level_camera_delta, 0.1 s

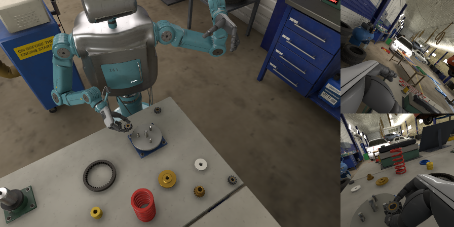R -209 917 617, 82 57 -2, -3 1 -100, 19, tips 15 23 124, 15 71 125, 6 44 66. L 187 539 755, -52 20 -83, -85 -7 52, 96, tips 15 12 123, 21 -106 124, 4 -106 125. Base. Camera 1011, 0 80 60, 100 0 0

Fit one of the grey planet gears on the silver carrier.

R533485479500495500485t501515497i502486497m500500497
